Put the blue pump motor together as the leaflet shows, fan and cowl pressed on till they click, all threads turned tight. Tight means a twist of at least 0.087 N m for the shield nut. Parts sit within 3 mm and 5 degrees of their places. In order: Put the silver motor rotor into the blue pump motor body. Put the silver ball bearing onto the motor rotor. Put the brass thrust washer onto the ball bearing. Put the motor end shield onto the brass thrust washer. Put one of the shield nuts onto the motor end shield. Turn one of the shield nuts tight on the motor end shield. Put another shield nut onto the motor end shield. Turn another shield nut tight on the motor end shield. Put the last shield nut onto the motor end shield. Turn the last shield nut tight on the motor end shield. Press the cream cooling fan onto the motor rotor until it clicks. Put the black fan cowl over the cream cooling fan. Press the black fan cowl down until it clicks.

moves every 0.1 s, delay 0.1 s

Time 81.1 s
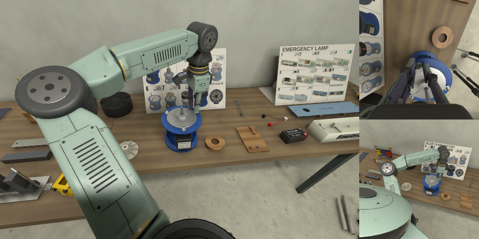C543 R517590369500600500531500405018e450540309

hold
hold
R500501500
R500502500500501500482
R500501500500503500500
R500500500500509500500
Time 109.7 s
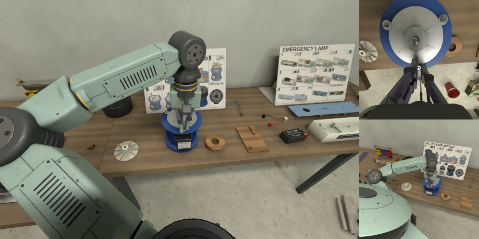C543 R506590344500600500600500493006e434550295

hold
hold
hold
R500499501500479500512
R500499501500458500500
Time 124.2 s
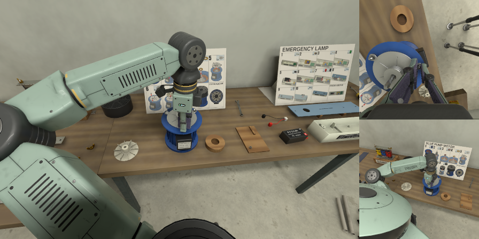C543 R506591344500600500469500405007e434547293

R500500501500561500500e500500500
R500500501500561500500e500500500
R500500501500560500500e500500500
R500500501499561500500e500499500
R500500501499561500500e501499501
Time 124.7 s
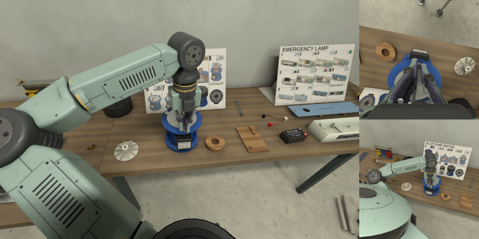C543 R506591344500600500402500482006e433551294

R500500501500562500500e501500501
R501500501500560500500e501503503
R501500501500560500500e501499501
R501500501500560500500e501501502
R501500501500561500500e500501501
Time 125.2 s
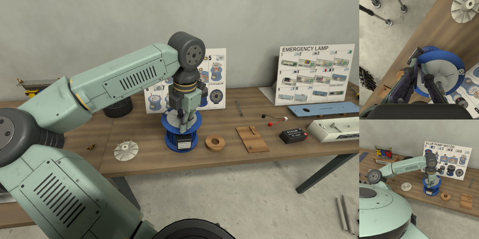C543 R506591344500600500438500578006e433551295

R501500501500560500500e501498500
R501500500500560500500e501498500
R501500500500561500500e500498499
R501500500500561500500e500499500
R501500500500560500500e500501501
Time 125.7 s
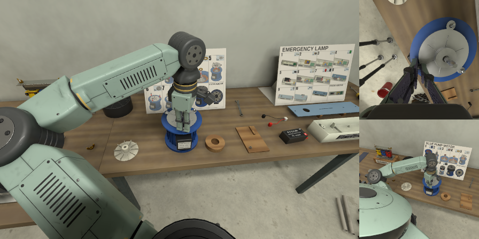C543 R506591344500600500541500591006e434550295

R500500500500561500500e500499499
R500500500500558500500e500503501
R500500500500545500500e500503502
R500500500500530500500e500496498
R500501500500516500500e501490495
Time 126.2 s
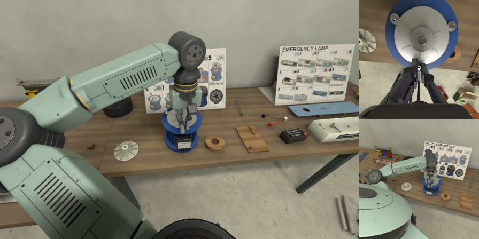C543 R506590344500600500599500516006e434551295

hold
hold
hold
R500500500500500500514
R500499500
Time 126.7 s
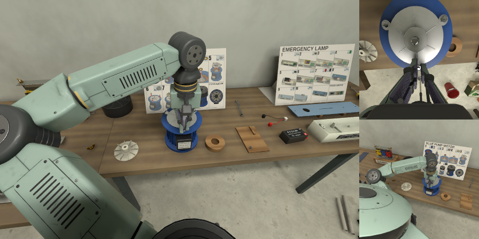C543 R506590344500600500600500503006e434548294

hold
hold
hold
hold
hold
R503489500500494500500
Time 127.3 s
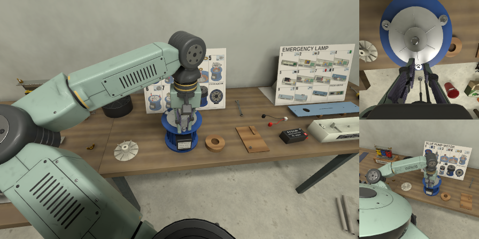C543 R506590344500600500600500503020e434548294

R510479501500486500535
R529479501500473500500
R547489502500461500500e530476524
R558499502500454500500e535491538
R561508502500452500500e538504545
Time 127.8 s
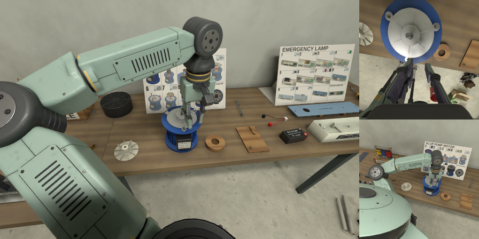C543 R517583345500600500593500538031e442539298

R559514502500452500500e539505541
R558517502501452500500e541506537
R558520502501451499500e543510536
R558523502501451499500e544514534
R554527502500452499500e544512528
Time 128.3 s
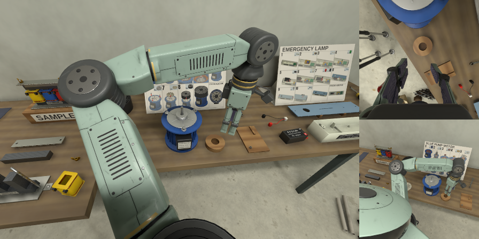C543 R548590346499600500531500595055e463541320

R552530502500453499500e543515525
R544535502501455499500e537518521
R534538501501460499500e529515515
R519532500501473499500e517512509
R507522500500488499500e505508504
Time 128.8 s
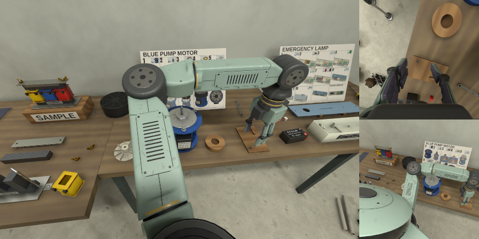C543 R573606346499600500452500588055e484548332

R500512500500497499500
hold
hold
R500500501
hold
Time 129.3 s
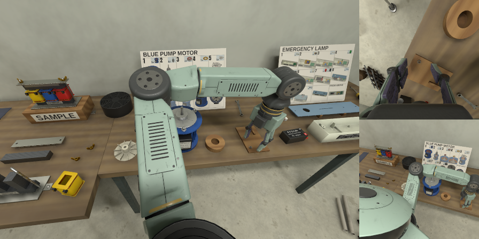C543 R575612347500600500443500582055e485550333

hold
hold
R500510500500498500465
R500519501500496500500
R500521501500496500500
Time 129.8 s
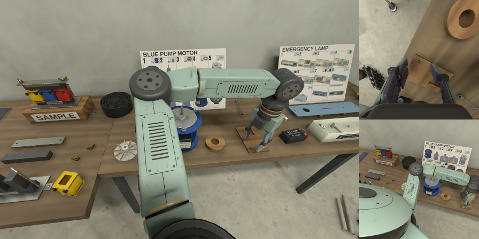C543 R575615347500600500442500581051e485551333

R500516501
R499511500
R500506500500500500469
hold
R500501500500501500500
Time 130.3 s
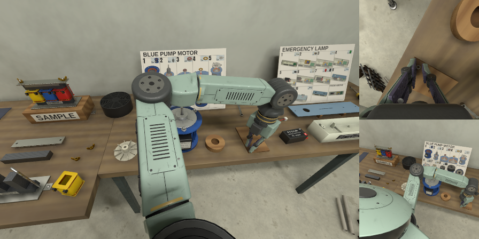C543 R575621347500600500439500579009e485554334

hold
hold
R495491507500491500500
R489480515500480500500
R480471525500468500500
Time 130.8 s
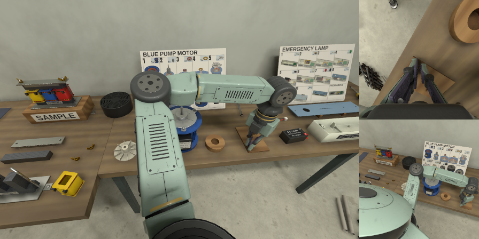C543 R573619349500600500433500575006e485553334

R471467532500458500500e482484489
R463466535500452500500e477494490
R459467533500451500500e476492488
R455467531500450501500e477488486
R453466527500450501500e477491486
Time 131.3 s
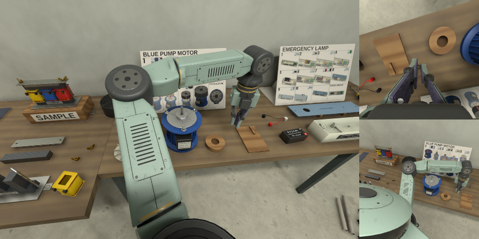C543 R556602365501600500400501505006e475547328

R450468522500450501500e476491484
R447469518500450500500
R446470512500450500500e475482476
R445472507500450501500e474491478
R444475502500451501500e473492475
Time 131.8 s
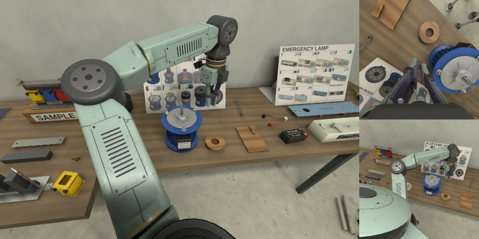C543 R529585374501600500434501425006e462540318

R442478497500451501500e473487469
R442483490500451500500e470495469
R442490485499451500500e468499467
R449505482499453500500e470499465
R459517482499457500500
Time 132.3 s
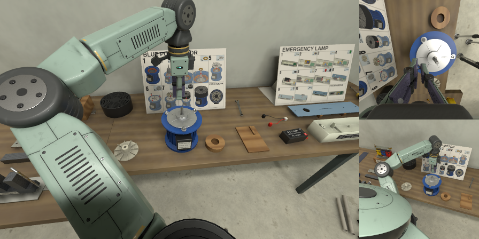C543 R499577370501600500517500401006e446538303

R477523488499472501500
R491520495500487500500
R499512499
R500504500500500500500
hold
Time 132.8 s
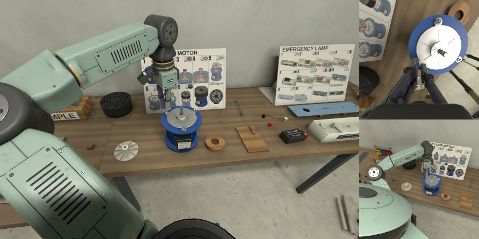C543 R490585366500600500550500413006e438538293

hold
R500505500500497500500
R500510500500494500500
R500512500500495500500
R500509500
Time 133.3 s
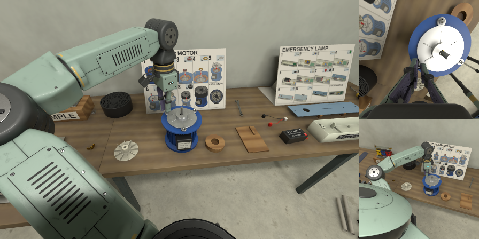C543 R490588366500600500554500416006e438538293

R501506500
hold
hold
R500501500500514500500
R500501500500530500500
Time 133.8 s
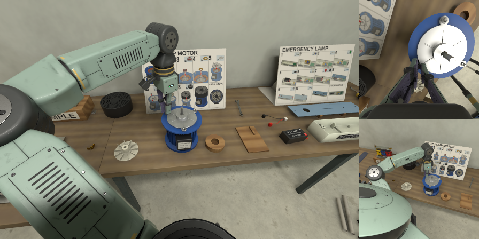C543 R490590366500600500553500415006e438539293

R500501500500546500500
R500501500500557500500e495522509
R500501501500561500500
R500501501500563500500
R500501501500563500500e499512506
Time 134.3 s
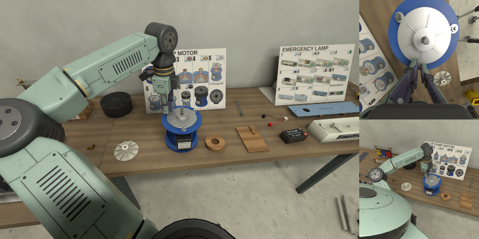C543 R490590366500600500466500406006e436547296

R500501501500563500500e500505503
R500501501500563500500
R500502501500564500500e500500500
R501502501500564500500
R501502501500564500500e501496499
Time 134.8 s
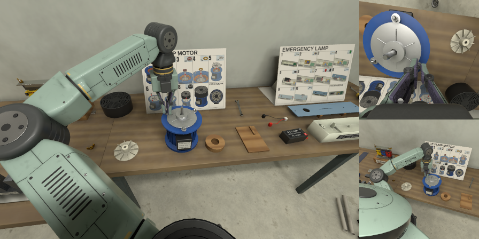C543 R490590366500600500401500489006e435551298

R501502501500564500500
R501502501500563500500e500499500
R501502501500563500500e500500500
R501502501500562500500e500501501
R501502501500564500500e500500500
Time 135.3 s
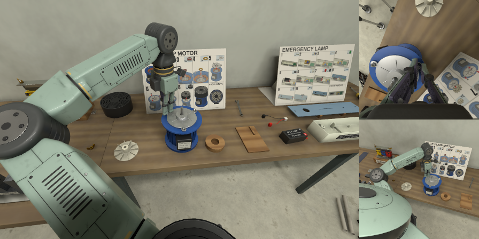C543 R490590366500600500447500585006e435550298

R501502500500564500500
R501502500500564500500e500499499
R501502500500562500500
R501502500500563500500e501497499
R501501500500564500500e500500500
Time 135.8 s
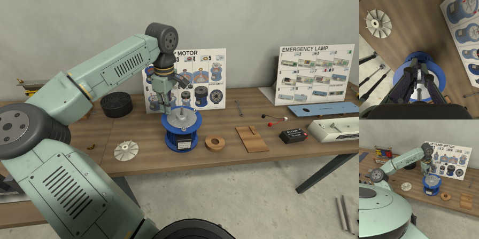C543 R490590366500600500554500584006e435551298

R501501500500562500500e500500500
R501501500500559500500e500499500
R500501500500541500500
R500501500500516500512
R500501501500486500500
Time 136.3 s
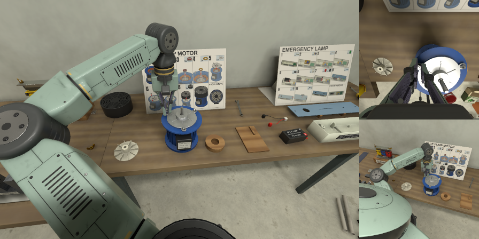C543 R490590366500600500600500508006e435551298

R500500501500461500500
R500499501500446500500
R500499500500440500500e505478492
R499500500500438500500
R499500500500438500500e502492497
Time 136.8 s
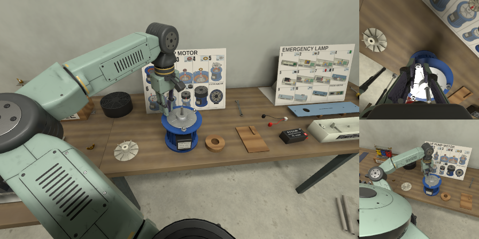C543 R490590366500600500564500577018e437545296

R499500500500438500500e500497498
R500500500500438500500e499502500
R499499500500437500500e500498498
R500500500501437500500e499502500
R499500500500437500500e499502500
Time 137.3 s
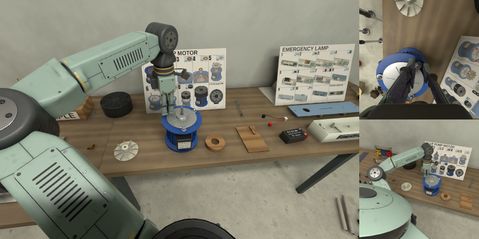C543 R490590366500600500458500591018e437542294

R500500499500438500500e499502500
R499500499500437500500e500499499
R500500499500439500500e500499499
R500500499500438500500e500499499
R500500500500437500500e500499500
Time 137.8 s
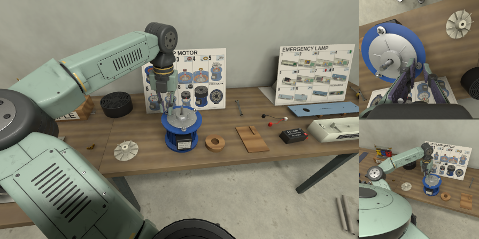C543 R490590366500600500400500503018e437542294

R500500500500437500500e499503501
R500500499500438500500e500500500
R501501499500437500500e499502500
R501500499500438500500e500497498
R501501500500438500500e500501500
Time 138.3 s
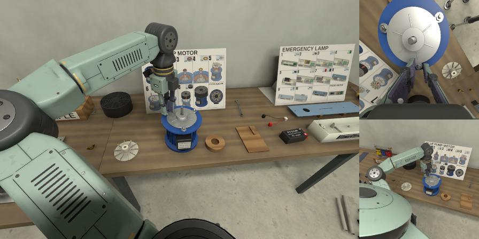C543 R490590366500600500455500411018e437542294

R500500500500438500500e501497499
R501500501500442500500
R501499500500448500482
R500500500500471500500
R499500500500497500500
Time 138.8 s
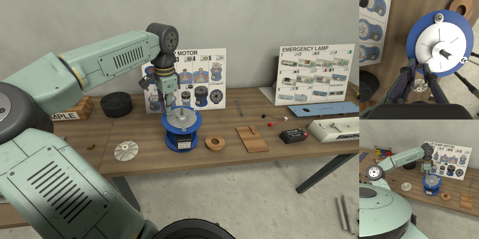C543 R490590366500600500550500414015e438538293

R500500500500526500500e495513504
R500500500500548500500
R500500500500557500500
R500500500500559500500
R500500500500561500500
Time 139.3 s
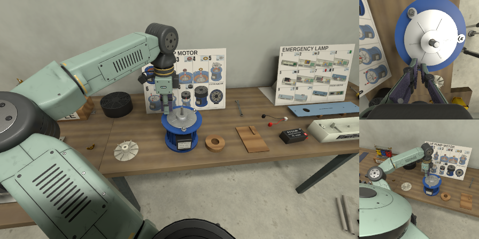C543 R490590366500600500488500401007e436543294

R500500501500559499500
R500500501500559499500e498513505
R500500501500559500500e499505502
R500500501500560500500
R500500501500560500500e501498500
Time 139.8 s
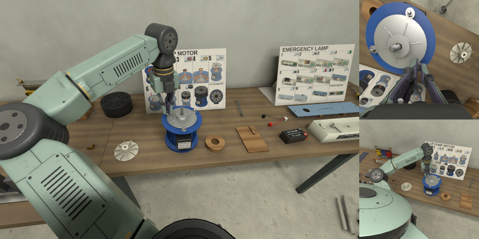C543 R490590366500600500404500473006e435551298

R500500501500559500500
R501500501500558500500e501498500
R501500501500559500500e500499500
R501500501500559500500e500500500
R501500501500560500500e501498500
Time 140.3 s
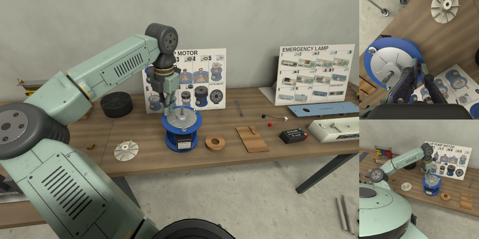C543 R490590366500600500422500563006e435551298

R501500501500561500500
R501500501500559500500e500500500
R501500500500559500500e501499501
R501500500500560500500e501498500
R501500500500560500500e501498500
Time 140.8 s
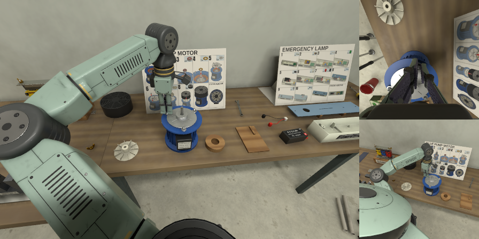C543 R490590366500600500519500598006e435551298

R501500500500559500500e500501501
R501500500500559500500e501497500
R501500500500559500500
R501500500500556500500e500502501
R501500500500539500500e501496499
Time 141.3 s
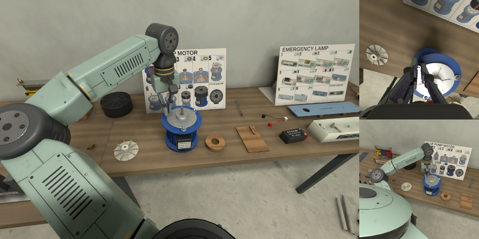C543 R490590366500600500595500531006e435551298

R500500500500519500500
Re501494498
hold
hold
hold
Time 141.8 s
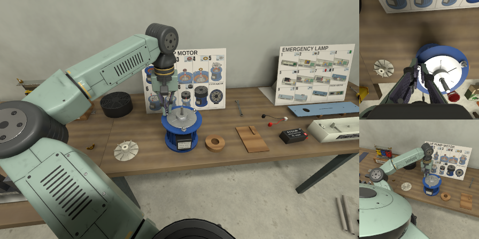C543 R490590366500600500600500505006e435549297

R501499501500480500512
R500499501500458500500
R500499501500444500500
R499499500501439500500
R499500500500437500500e502490496
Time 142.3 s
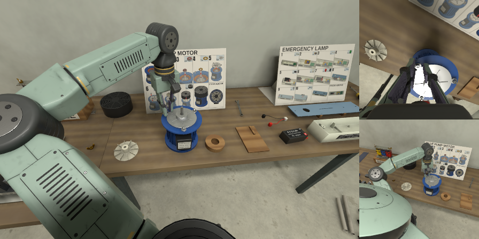C543 R490590366500600500579500561018e436545296

R499500500500439500500e502494498
R500501501500437500500e500501501
R499500500500438500500
R499500500500438500500e499502500
R499499499500438500500e499503500
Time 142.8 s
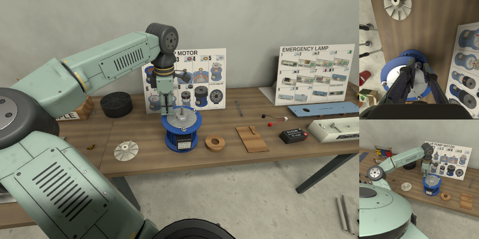C543 R490590366500600500469500595018e437542294

R500500500500438500500e498505501
R499500499500437500500e500499499
R500500499500437500500e499500499
R500500499500436500500e500498498
R500500500500438500500e500500500
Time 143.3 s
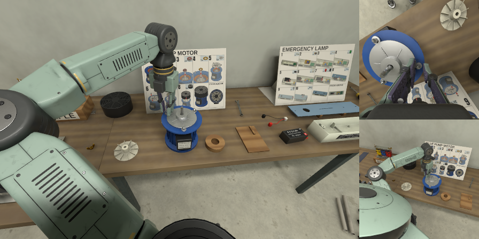C543 R490590366500600500403500524018e437542294

R500500499500438500500e500498499
R500500499500437500500e500500500
R500501499500439500500e499503501
R501501500500437500500e500502501
R501500500500438500500e500501501
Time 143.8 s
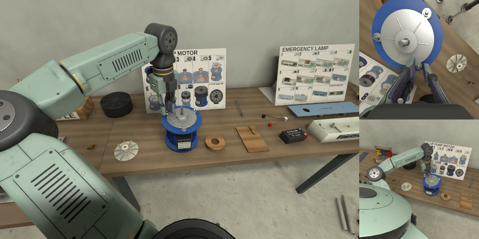C543 R490590366500600500436500423018e437543294

R501500500500437500500e501498500
R501500500500438500500
R500500500500442500500e501496499
R500500500500450500482e500500500
R500501500500470500500
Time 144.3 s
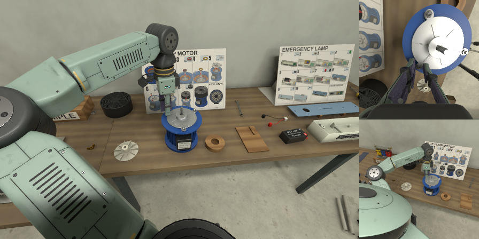C543 R490590366500600500538500407018e437541293

R500500500500497500500
R500499500500526500500
R500500500500547500500
R500500500500558500500
R500500500500560500500e496522509
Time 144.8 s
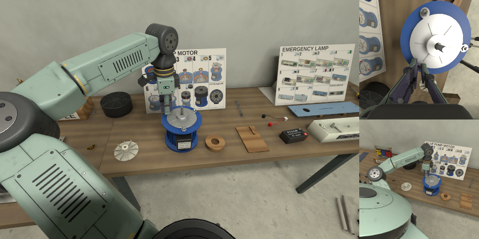C543 R490590366500600500509500400007e436543294

R500499500500559500500
R500499501500560499500e498511504
R500499501500560499500e500503502
R500499501500560500500e500501501
R500500501500559500500e501498500
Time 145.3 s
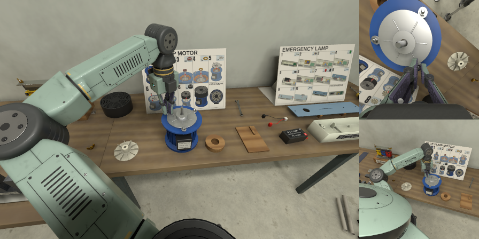C543 R490590366500600500418500443006e435551297

R500500501500560500500
R500500501500560500500e500500500
R501500501500559500500e500500500
R501500501500559499500e500498499
R501500501500559499500e500498499
